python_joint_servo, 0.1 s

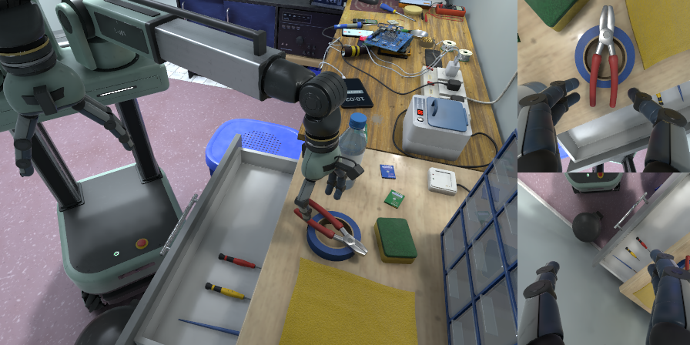R joints -23 111 195 0 -111 -67, 576 57 1050, 0 0 -100, 0 100 0, 126, tips 0 -75 146, 12 74 147, -12 74 147. L joints 23 93 265 1 -84 84, 718 446 861, 15 4 -99, 29 -96 0, 70, tips 0 44 146, 12 -43 147, -12 -43 146. Torso joints 560. Camera 1044 130 1402, -62 32 -72, 46 89 0
right.servo_j([-0.406, 1.945, 0.195, 0.000, -1.946, -1.165])
right.gripper.move(0.126)
right.move_thumb(0.000, -0.075, 0.146)
right.move_index(0.012, 0.074, 0.147)
right.move_middle(-0.012, 0.074, 0.147)
left.servo_j([0.398, 1.620, 0.265, 0.018, -1.464, 1.470])
left.gripper.move(0.070)
left.move_thumb(0.000, 0.044, 0.146)
left.move_index(0.012, -0.043, 0.147)
left.move_middle(-0.012, -0.043, 0.146)
torso.move(0.560)

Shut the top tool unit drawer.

right.servo_j([-0.407, 1.947, 0.195, -0.001, -1.947, -1.164])
left.servo_j([0.393, 1.621, 0.260, 0.018, -1.471, 1.484])
